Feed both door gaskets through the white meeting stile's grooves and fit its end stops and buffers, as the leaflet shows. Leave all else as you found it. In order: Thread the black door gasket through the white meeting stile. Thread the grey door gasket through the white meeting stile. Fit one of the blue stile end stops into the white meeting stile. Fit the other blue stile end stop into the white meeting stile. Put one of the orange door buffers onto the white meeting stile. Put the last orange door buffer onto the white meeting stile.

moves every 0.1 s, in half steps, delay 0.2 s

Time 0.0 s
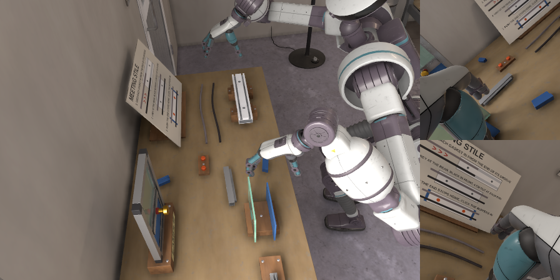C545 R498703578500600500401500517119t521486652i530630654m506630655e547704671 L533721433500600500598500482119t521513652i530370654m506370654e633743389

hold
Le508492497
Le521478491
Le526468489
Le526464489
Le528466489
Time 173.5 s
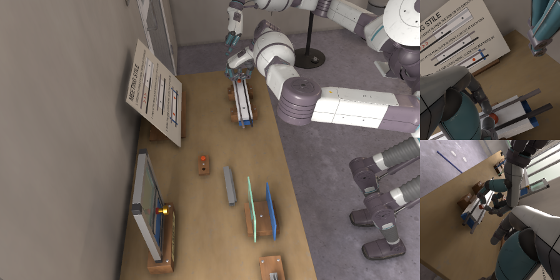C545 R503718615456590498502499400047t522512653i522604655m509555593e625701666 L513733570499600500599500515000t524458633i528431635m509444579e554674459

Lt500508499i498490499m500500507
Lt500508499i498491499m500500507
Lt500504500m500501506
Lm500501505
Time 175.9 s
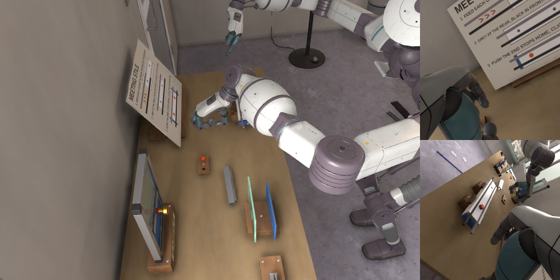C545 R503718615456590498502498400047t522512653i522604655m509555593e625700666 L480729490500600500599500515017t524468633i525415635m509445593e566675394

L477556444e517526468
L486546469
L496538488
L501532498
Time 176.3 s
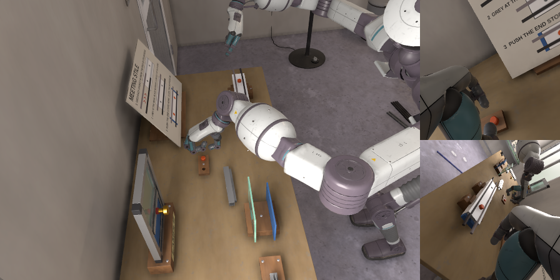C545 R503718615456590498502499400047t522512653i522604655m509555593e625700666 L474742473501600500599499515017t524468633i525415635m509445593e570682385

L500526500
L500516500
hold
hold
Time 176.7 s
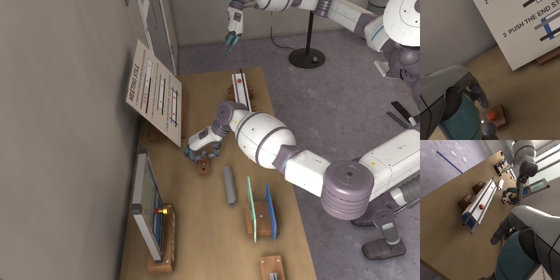C545 R503718615456590498502499400047t522512653i522604655m509555593e625701666 L473749472500600500599500516017t524468633i525415635m509445593e571686384

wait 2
Lt500498500i500502500
Lt500495500i500505500
hold
Li500505500
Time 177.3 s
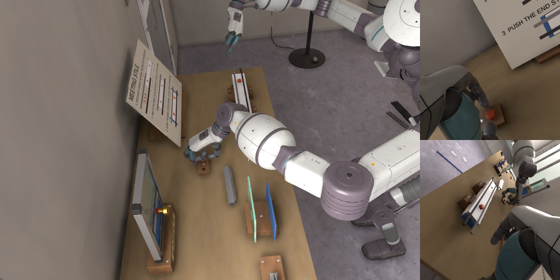C545 R503718615456590498502499400047t522512653i522604655m509555593e625701666 L473750472500600500599500516017t524468633i525416635m509445593e571686384

Li500505500
Lt500499500i500505500
Lt500498500i500505500
Lt500497500i500501500
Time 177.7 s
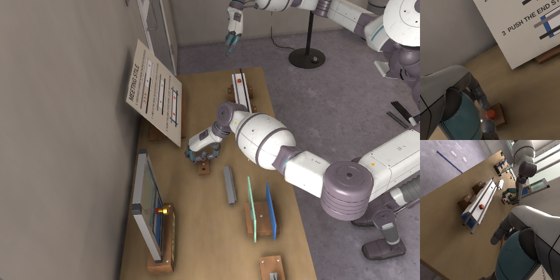C545 R503718615456590498502499400047t522512653i522604655m509555593e625701666 L473750472500600500599500516009t524463633i526422635m509445593e571686384

Lt500496500
Lt500496500i500499500
Lt500496500
Lt500496500
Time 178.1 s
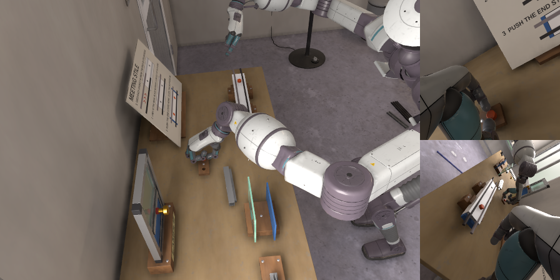C545 R503718615456590498502499400047t522512653i522604655m509555593e625701666 L473750472500600500599500516005t524460633i526424636m509445593e571686384

Lt500496500
Lt500496500
Lt500501499i500501499
Lt501499498i501505498m500500499
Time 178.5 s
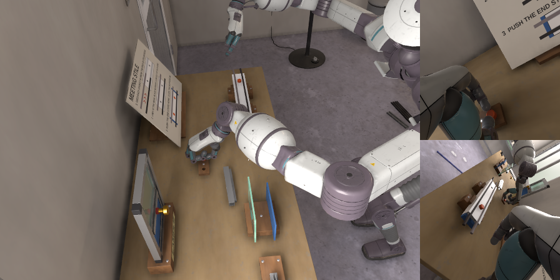C545 R503718615456590498502499400047t522512653i522604655m509555593e625701666 L474750472500600500599500516000t524455634i526424636m509445593e571686384

Lm500500497
Lm500500496
Lt500497499i500503499
Lm500500498
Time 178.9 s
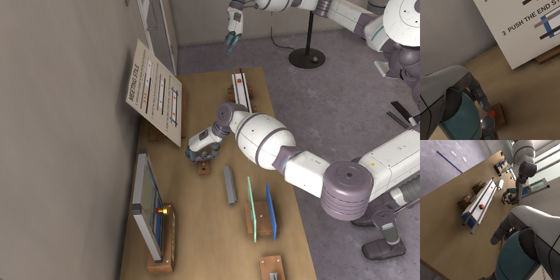C545 R503718615456590498502499400047t522512653i522604655m509555593e625701666 L473750472500600500599500516001t524456633i527425635m509445591e571686384

Lm500500498
Lt501496498i501504498m500500497
L500494500t501495498i501505498
L500486500m500500498
L500480500t500494497i501506498m500500498
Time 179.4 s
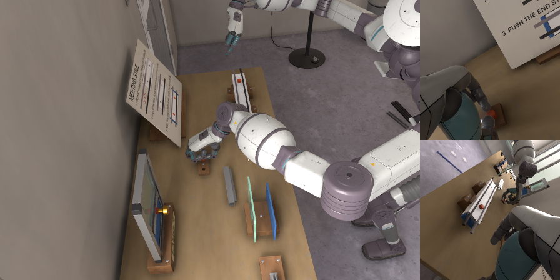C545 R503718615456590498502499400047t522512653i522604655m509555593e625701666 L473750472500600500599500516000t524456633i527425635m509445586e571686384

L502480501t500493496m500500498
L502476501t500492496i501507497m500500498e503480499
L501466503t501492496i502508496m500500498
L507450516
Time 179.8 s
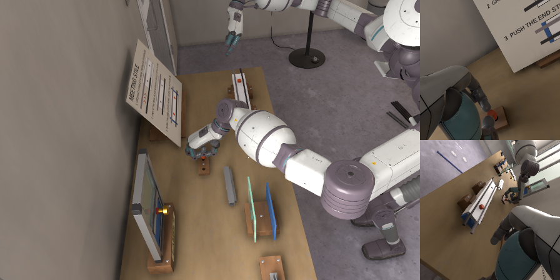C545 R503718615456590498502499400047t522512653i522604655m509555593e625701666 L474746472500600500599500515000t524456633i527425636m509445584e571685384

L518440531t501491496i502509496m500499498
L532430551
L546428565t501490495i501510495m500499498e489456530
L565444576e487458534
